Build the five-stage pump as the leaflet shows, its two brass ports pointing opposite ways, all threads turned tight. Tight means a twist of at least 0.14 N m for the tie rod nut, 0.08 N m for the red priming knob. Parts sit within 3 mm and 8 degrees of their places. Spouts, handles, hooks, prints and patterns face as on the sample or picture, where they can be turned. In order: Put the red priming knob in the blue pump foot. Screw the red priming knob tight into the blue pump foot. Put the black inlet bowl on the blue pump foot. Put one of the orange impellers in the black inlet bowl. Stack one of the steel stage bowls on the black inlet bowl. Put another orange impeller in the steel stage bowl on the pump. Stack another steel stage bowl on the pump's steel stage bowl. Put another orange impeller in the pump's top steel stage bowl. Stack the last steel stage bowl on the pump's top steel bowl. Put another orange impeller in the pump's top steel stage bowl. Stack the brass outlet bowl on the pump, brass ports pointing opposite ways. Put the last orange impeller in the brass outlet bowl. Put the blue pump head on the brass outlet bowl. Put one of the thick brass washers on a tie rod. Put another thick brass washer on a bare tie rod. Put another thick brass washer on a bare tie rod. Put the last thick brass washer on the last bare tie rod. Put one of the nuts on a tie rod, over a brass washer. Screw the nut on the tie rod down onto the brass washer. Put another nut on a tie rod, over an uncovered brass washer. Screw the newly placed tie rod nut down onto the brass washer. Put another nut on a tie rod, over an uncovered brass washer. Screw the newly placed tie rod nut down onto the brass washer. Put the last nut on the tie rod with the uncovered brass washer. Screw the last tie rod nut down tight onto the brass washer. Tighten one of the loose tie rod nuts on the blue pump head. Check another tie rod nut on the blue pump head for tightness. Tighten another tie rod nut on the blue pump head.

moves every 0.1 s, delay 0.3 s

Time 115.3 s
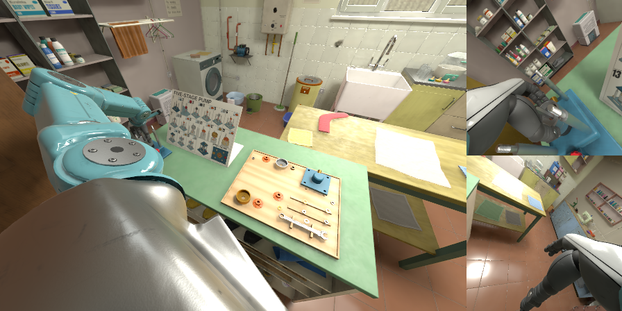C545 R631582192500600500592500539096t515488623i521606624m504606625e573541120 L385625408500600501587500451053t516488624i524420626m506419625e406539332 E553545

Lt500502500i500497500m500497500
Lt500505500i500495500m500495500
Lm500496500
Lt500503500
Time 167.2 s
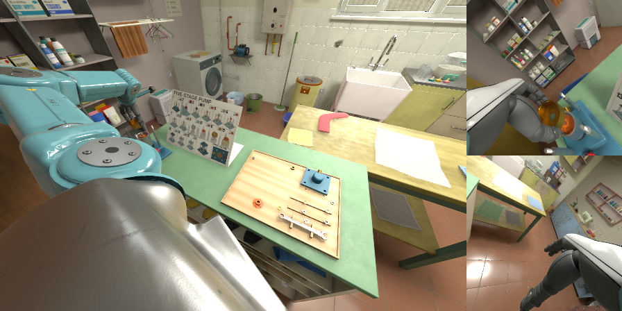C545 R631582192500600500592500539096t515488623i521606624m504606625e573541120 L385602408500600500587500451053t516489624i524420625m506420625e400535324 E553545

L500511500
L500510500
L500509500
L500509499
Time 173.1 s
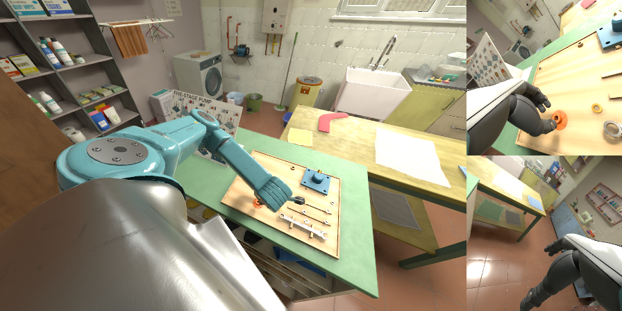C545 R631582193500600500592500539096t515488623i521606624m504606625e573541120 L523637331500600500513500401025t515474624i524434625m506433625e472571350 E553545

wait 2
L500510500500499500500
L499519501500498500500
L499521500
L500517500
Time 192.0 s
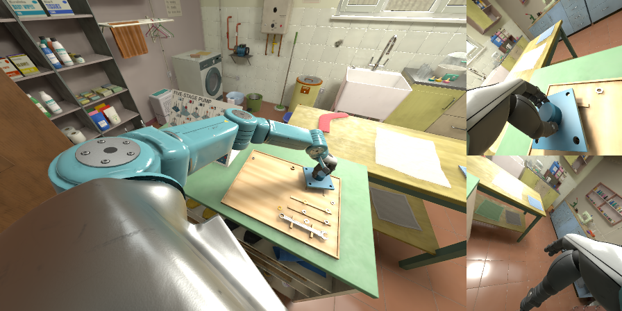C545 R631581192500600500592500539096t515488623i521606624m504606625e573541119 L591635359500600501407500463035t515479624i524428625m505429625e500565342 E553545

L500499500500480500500t501484496i498509498m501508497
L500499499500480500500t501486497i498508498m500507498
L500499500500481500500t501487498i499507499m500506498
L500499499500481500500t501485497i499508499m500507498
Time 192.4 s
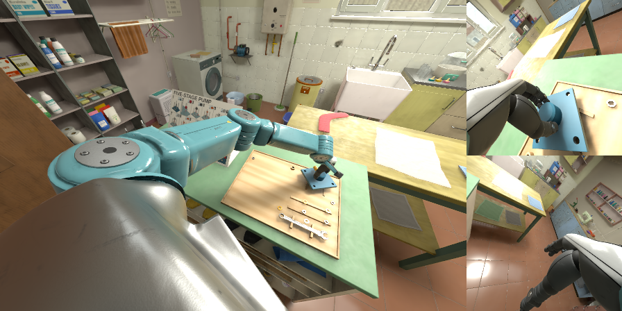C545 R631581192500600500592500539096t515488623i521606624m504606625e573541119 L592635359500600501421500439036t515479625i524428625m506428626e502565340 E553545

L500499500500481500500t502479495i499511498m500510497
L500498500500481500500t502478495e515499488
L500498500500481500500t502480495
L500498500500481500500t502481496i498510498m500509497
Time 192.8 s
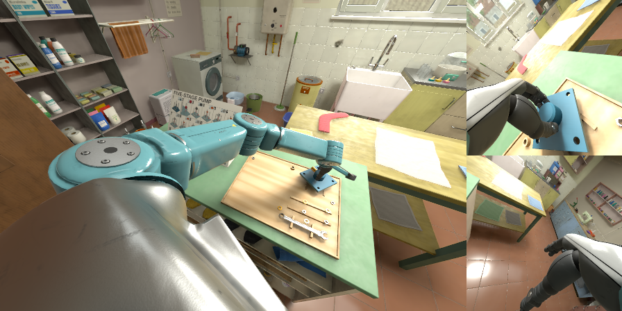C545 R631582192500600500592500539096t515488623i521606624m504606625e573541119 L591635359499600500442500419037t515480625i524428626m506428626e507566337 E553545

L500500499500481500500t502482496
L500500500501481500500t502483496i498509498m500508497
L500502500501484500500
L500505499500491500500
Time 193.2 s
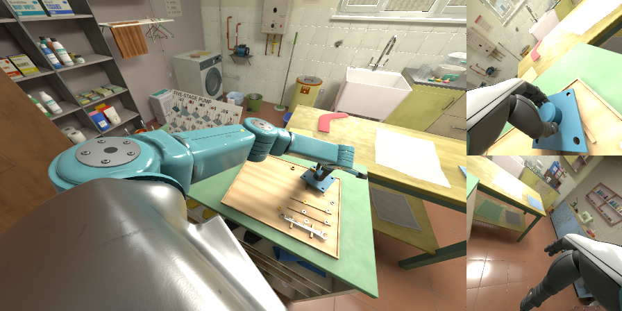C545 R631582193500600500592500539096t515488623i521606624m504606625e573541120 L592635359500600500467500406036t515480625i524428626m506428625e513567331 E553545

L500509499500496500500t501481496i498510498
L500511500t501479495i498511497m500509497
L500509500m500510497
hold
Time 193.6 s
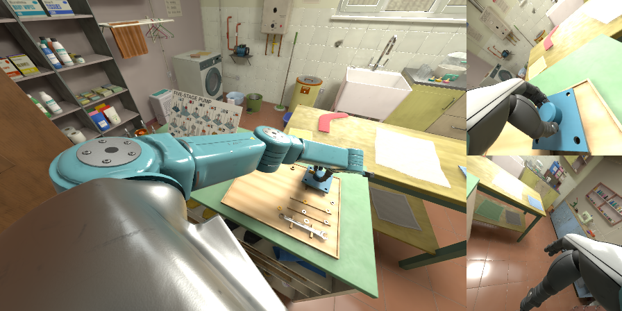C545 R631582193500600500592500539096t515488623i521606624m504606625e573541120 L592637359500600500488500401037t516480625i524428626m506428625e519568324 E553545

L500500500t502477494i499512497
Lt502475493m500511496
Li498513497
L499501500t501487498i499506499m500506499
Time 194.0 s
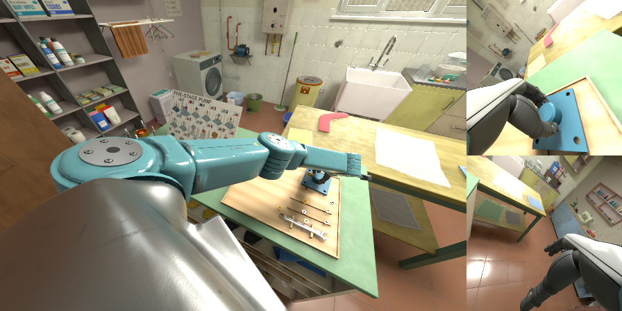C545 R631582193500600500592500539096t515488623i521606624m504606625e573541120 L592641358500600500489500401036t515480625i524428625m506428625e520569320 E553545

Lt500501500i499500500m500500501
Lt500501500i500499500m500499500
L500501500t500502500i500498500m500498500
Lt500502500i500498500m500498499
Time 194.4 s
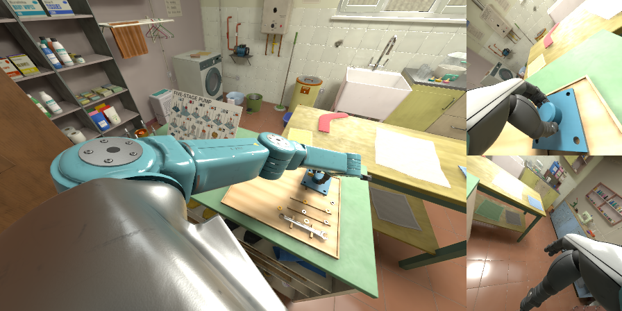C545 R631582193500600500592500539096t515488623i521606624m504606625e573541120 L592641358500600500489500401036t516480624i524428625m506428625e520569320 E553545

Lt500502500i500497500m500497500
Lt500506500i500494500m500493500
Lt500505500i500495500m500494500
Lt500503500
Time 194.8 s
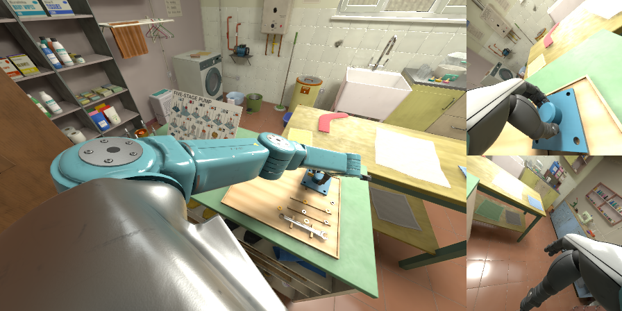C545 R631582193500600500592500539096t515488623i521606624m504606625e573541120 L592641359500600500489500401041t516482625i524425625m506426626e520570320 E553545

hold
hold
hold
L500489500500501500500
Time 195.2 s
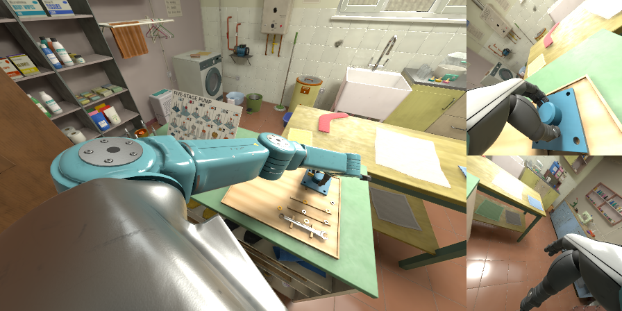C545 R631582193500600500592500539096t515488623i521606624m504606625e573541120 L592641358500600500489500401052t515487625i524420625m506420625e520570320 E553545

L500478500500502500500
L500477501500507500500
L500484500500513500500e486489523
L500491500500517500500
L500496500499518500500
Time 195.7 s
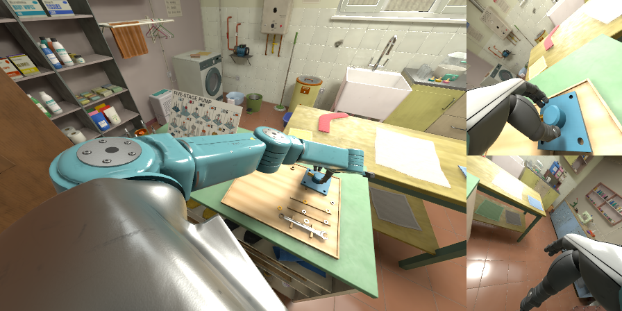C545 R631582193500600500592500539096t515488623i521606624m504606625e573541120 L592635358500600501487501401052t515487625i524420625m506420625e518568324 E553545

L500499500499518500500
L500499500500518500500
L500499500500518500500
L500499500499519500500
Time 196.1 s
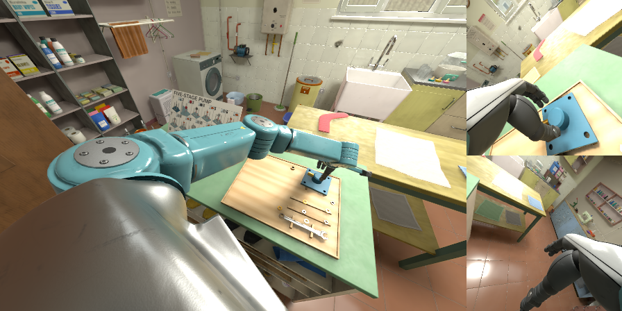C545 R631582193500600500592500539096t515488623i521606624m504606625e573541120 L592632358500600500463500407052t515487625i524420625m506420625e512565333 E553545

L500499501499519500500
L500499501500518500500
L500499500500518500500
L501498499500518500500e492496507
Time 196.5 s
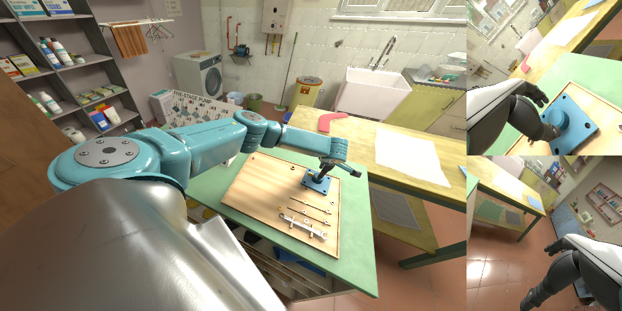C545 R631582193500600500592500539096t515488623i521606624m504606625e573541120 L592631358500600500439500421052t515487625i524420625m506420625e506564338 E553545

L500498501500518500500
L500499501499518500500
L500499500499518500500
L500499500500519500500
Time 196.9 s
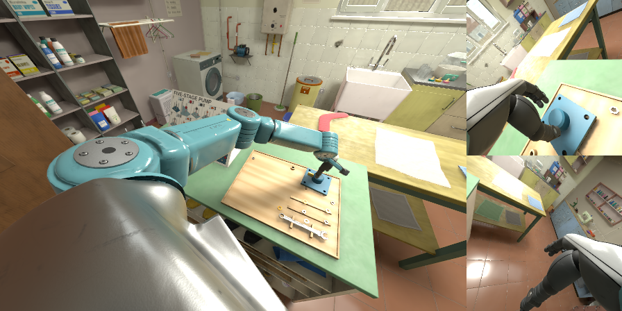C545 R631582192500600500592500539096t515488623i521606624m504606625e573541120 L592631358499600501420500439052t515487625i524420625m506420625e502563341 E553545

L500499500500519500500
L500499500500518500500
L501499500500516499500
L500499500500513500500
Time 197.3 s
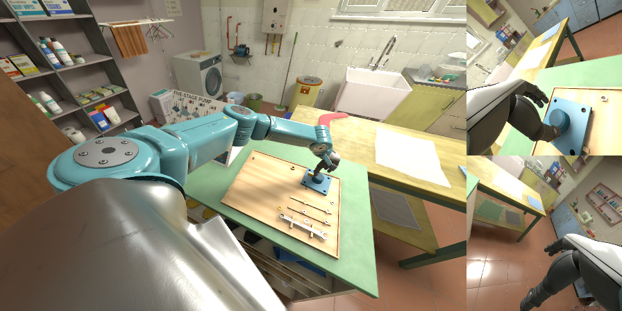C545 R631582193500600500592500539096t515488623i521606624m504606625e573541120 L592630359499600500407500463052t515487625i524420625m506420625e500563343 E553545

L500499500500507500500
L500500500
hold
hold
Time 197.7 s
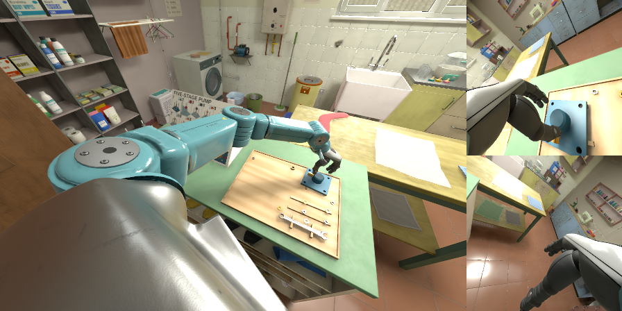C545 R631582192500600500592500539096t515488623i521606624m504606625e573541120 L592630358500600500401500483052t515487625i524420625m506420625e500563343 E553545

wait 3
L500508500500501500500
L500515499
L500520499
L500520500e506507494
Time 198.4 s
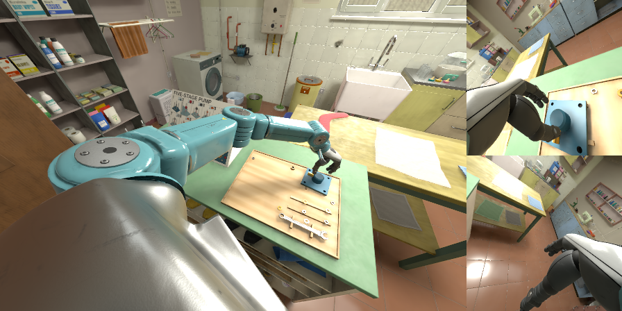C545 R631582193500600500592500539096t515488623i521606624m504606625e573541120 L592630359500600500401500484052t515487625i524420625m506420625e500564343 E553545

L500518500
L500513500
hold
L500502500
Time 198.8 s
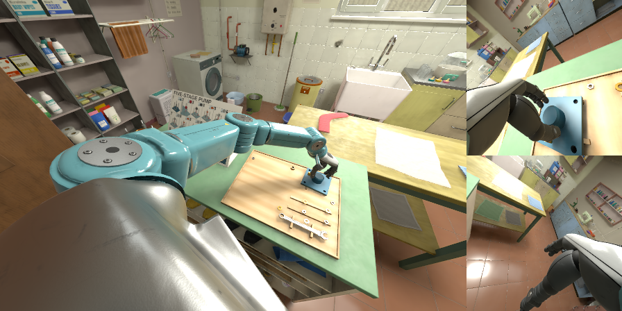C545 R631582192500600500592500539096t515488623i521606624m504606625e573541120 L592637358500600500401500485052t515487625i524420625m506420625e501567340 E553545

hold
L500501500
hold
hold
hold
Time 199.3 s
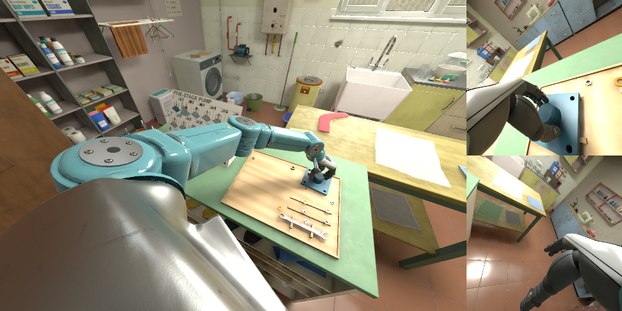C545 R631581192500600500592500539096t515488623i521606624m504606625e573541120 L592641358500600500401500485052t515487625i524420625m506420625e502569339 E553545

Lt500494500i500505500m500505500
hold
Lt500494500i500505500m500505500
Lt500495500i500505500m500505500
Lt500495500i500505500m500505500
Lt500494498i500503499m500503499
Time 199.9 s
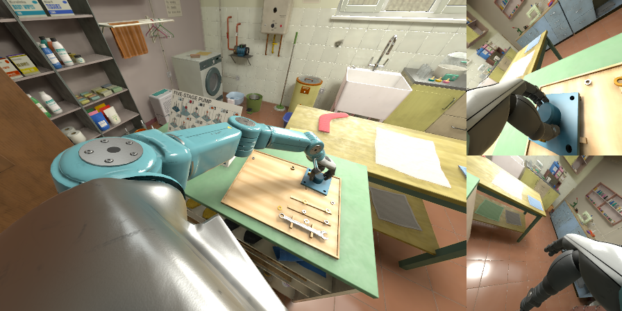C545 R631581192500600500592500539096t515488623i521606624m504606625e573541120 L592641358500600500401500485045t516484625i524423625m506423625e502569339 E553545

Lt501479495i499509498m500509497
Lt503466488i498516495m499515494
Lt503463487i498518496m499517494
Lt504462487i498520495m499518494
hold
Lt503464487
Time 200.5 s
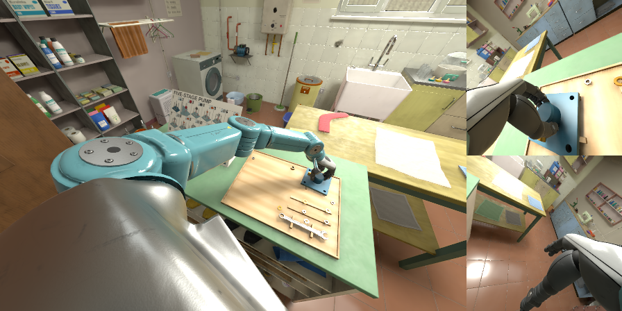C545 R631581192500600500592500539096t515488623i521606624m504606625e573541120 L592641358500600500401500485037t515479624i524427625m506427625e502569339 E553545

Lt503469490i497516496m500515495
L500493500t502477493i497512497m501512496
L500481500t501481495i498510498m501509497
L495467501500497500500t501484496i499509498m501508498
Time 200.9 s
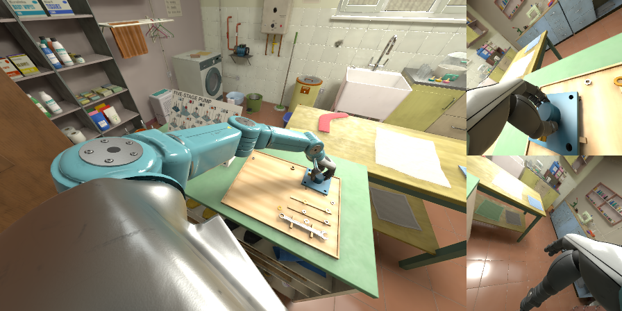C545 R631581192500600500592500539096t515488623i521606624m504606625e573541120 L592641358500600500401500485035t516478624i525428625m505427625e502569339 E553545

L483458502500493500500
L470463504500488500500t501482496i498509498
L461475505500483500500t501478495i498511498m500511497
L457484505499481500500t502473493i498514497m500514496
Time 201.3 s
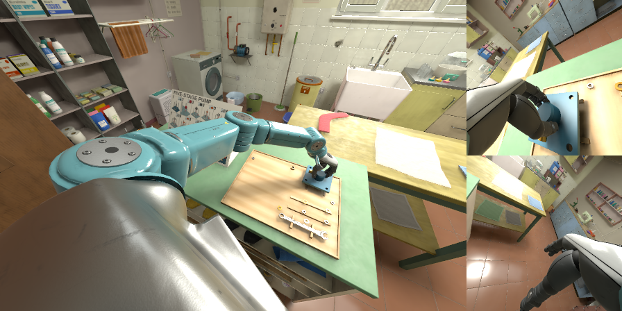C545 R631582192500600500592500539096t515488623i521606624m504606625e573541119 L591634358500600500401500483036t516479624i524427625m506427625e499565342 E553545

L456487505499480500500t502471491i498515496m500515495
L456488505499480500500t502472491m500514495
L455489506499481501500t502474492i497514496m500513495e464493507
L456489507500481501500t502475493i497513497m500512496e465491505
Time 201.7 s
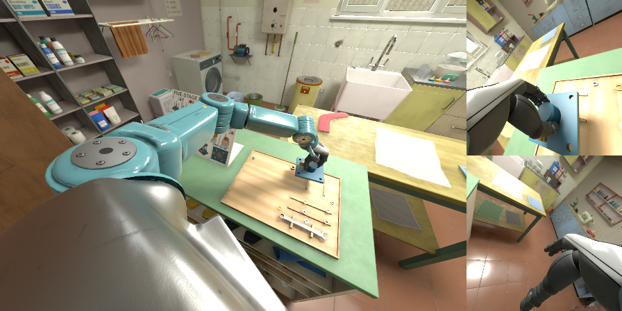C545 R631581192500600500592500539096t515488623i521606624m504606625e573541119 L576623360500600500407500462036t516479624i525427625m506427625e483558352 E553545

L456488507500480500500e467492503
L456489507499480500500t502476493i498512497e466492502
L456490508499481501500t502477494m500511497
L456490508500481501500t501478495i498511498
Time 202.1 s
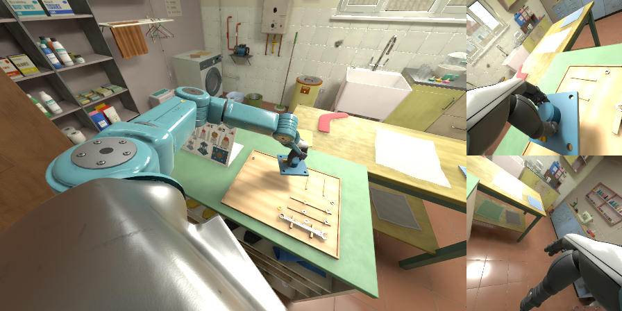C545 R631582192500600500592500539096t515488623i521606624m504606625e573541119 L557618363500600500422500438036t516479624i524428625m506427625e466555355 E553545

L456490508500481500500m500510497
L455491509500480500500t501479495
L455491509500480501500t501480495
L456491509499481501500t501481495i499510498m500509497
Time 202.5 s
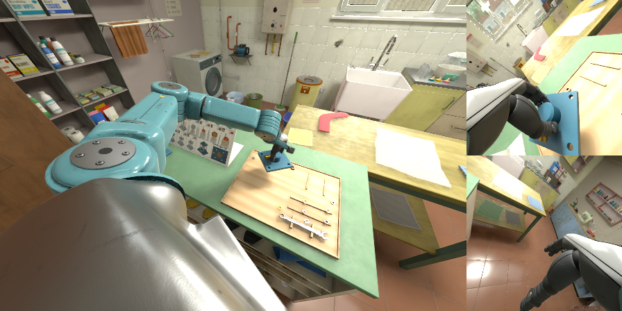C545 R631581192500600500592500539096t515488623i521606624m504606625e573541119 L538614366500600500443500418036t516479624i524428625m506427625e452552355 E553545

L456491510499481501500t501482496
L456491510500481501500
L456492510500481501500t501480495i498511498m500510497
L456492510500481500500
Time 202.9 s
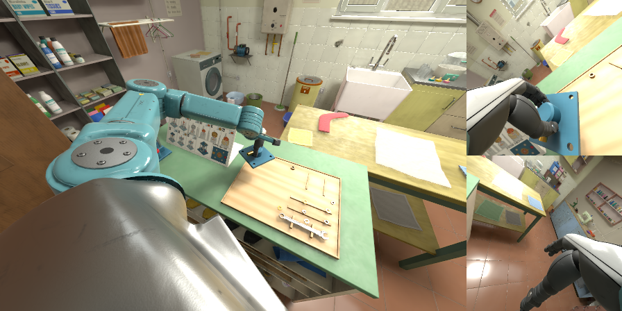C545 R631581192500600500592500539096t515488623i521606624m504606625e573541119 L519610370500600500469500405036t516479625i524427625m506427625e439549352 E553545

L456492511500480500500
L456492511500480501500
L456493511500481501500
L456493511500481500500
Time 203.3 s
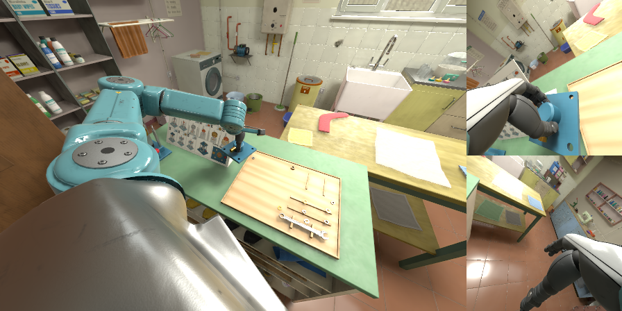C545 R631581192500600500592500539096t515488623i521606624m504606625e573541119 L501607375500600500496500400036t516479625i524427626m506427625e427546348 E553545

L455492512500480500500
L455492512500480501500
L456493512500481501500
L456493512500481500500e483498485
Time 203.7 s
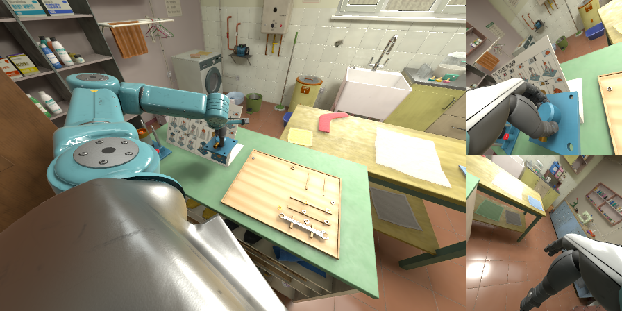C545 R631581192500600500592500539096t515488623i521606624m504606625e573541119 L482605379500600500525500403036t516479625i524427626m506427625e417542341 E553545

L456493512500481500500
L456493512500481500500t500481496i498510498
L456494512500481501500
L457494513501480501500
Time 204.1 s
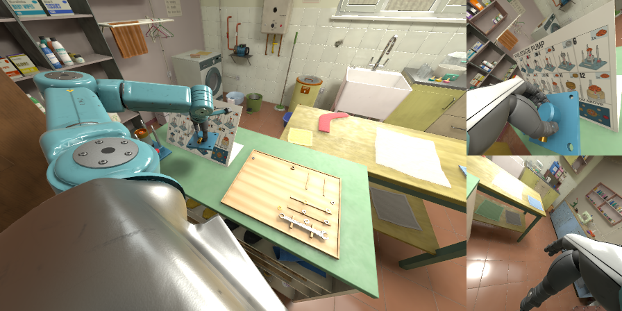C545 R631581192500600500592500539096t515488623i521606624m504606625e573541119 L463602385500600499552499414036t516479625i524427626m506427625e409540335 E553545

L456494513501480501500
L455493513500481500500
L456493513500481500500
L456494513500481501500
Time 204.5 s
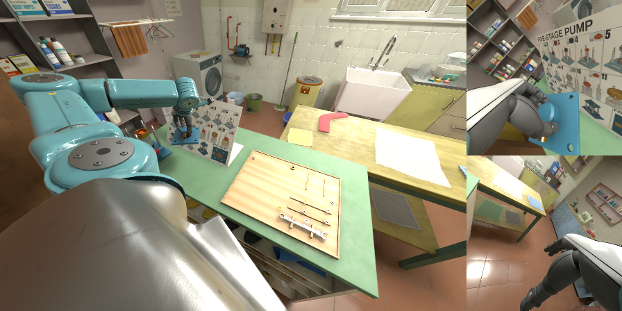C545 R631582192500600500592500539096t515488623i521606624m504606625e573541119 L444600390500600500574500432037t515479625i524427626m506427625e405539330 E553545

L456494513500481501500
L456494513500481501500
L456494513501480501500
L457494513501480500500
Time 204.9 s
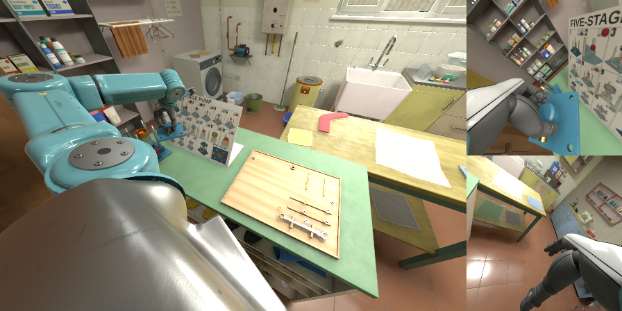C545 R631582192500600500592500539096t515488623i521606624m504606625e573541119 L425598396500600499590500456037t515479625i524427626m506427625e403538328 E553545

L456494513500481500500
L456494513500481501500
L456494513501481501500
L463499511501484501500
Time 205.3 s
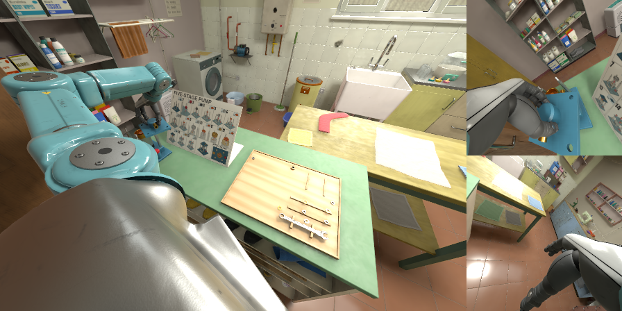C545 R631582192500600500592500539096t515488623i521606624m504606625e573541119 L406596401500600500599499484037t515479625i524427626m506427625e404538330 E553545

L475507507500489501500
L487509504500494501500
L495505502
hold
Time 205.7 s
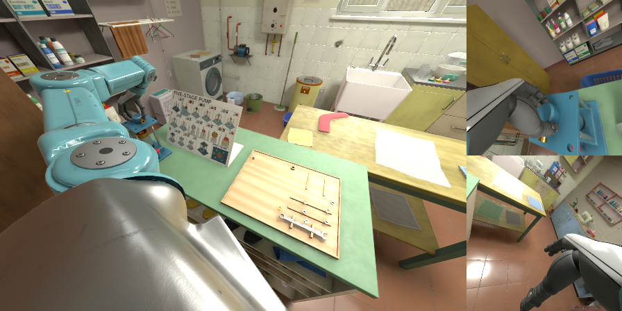C545 R631582192500600500592500539096t515488623i521606624m504606625e573541119 L389595407501600500599499510037t515479625i524427626m506427625e411540336 E553545

hold
hold
hold
hold
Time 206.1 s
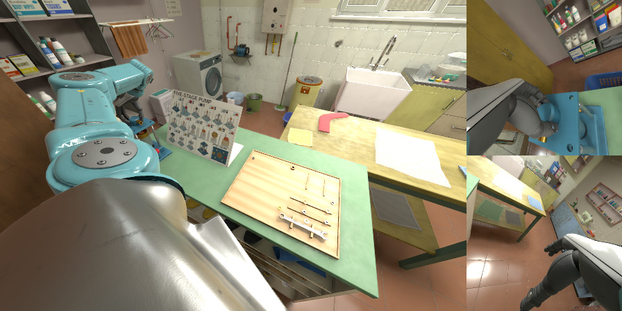C545 R631582192500600500592500539096t515488623i521606624m504606625e573541119 L385598408500600499599500516037t515479625i524427626m506427625e414541339 E553545

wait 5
L499501499500502500500
L499504499500504500500
L499505500
L500506500
L501508500
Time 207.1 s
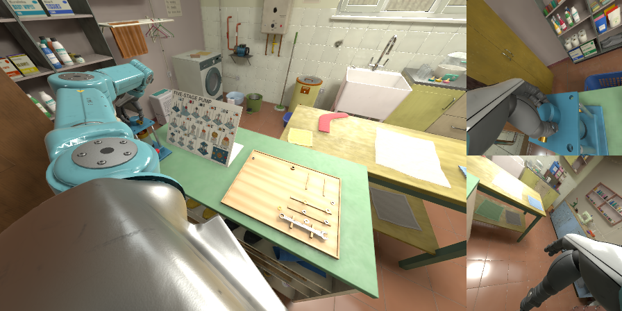C545 R631582192500600500592500539096t515488623i521606624m504606625e573541119 L385598408500600500599500515037t515479625i524427626m506427625e413541338 E553545

L500510499
L500510500501500500500
L500510500
L500508500
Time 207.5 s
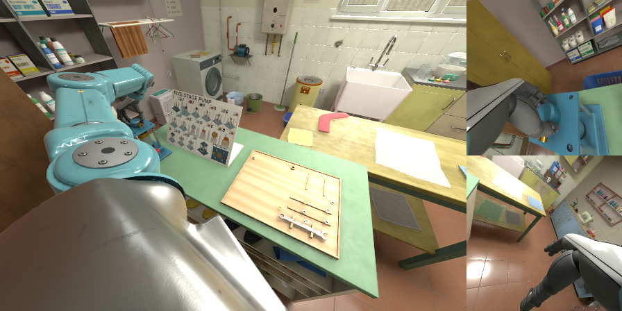C545 R631582192500600500592500539096t515488623i521606624m504606625e573541119 L385602408500600499599500512037t515479625i524427626m506427625e413541338 E553545

L500506499
hold
hold
hold
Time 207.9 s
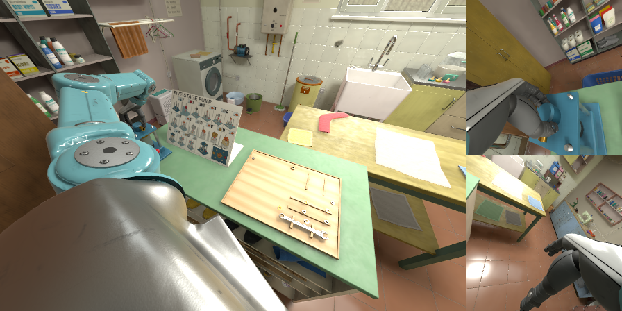C545 R631582192500600500592500539096t515488623i521606624m504606625e573541119 L385606408500600500599500512037t515479625i524428626m506427625e413542339 E553545

L500500500t500486497i499507498m501507498
Lt500495499i500502499m500502499
Lt500501500i500499500m500499500
Lt500501500i500499500m500499500
Lt500502500i500498500m500498500
Lt500502500i500497500m500498500
Lt500506500i500494500m500494500
hold
Lt500504500m500497500
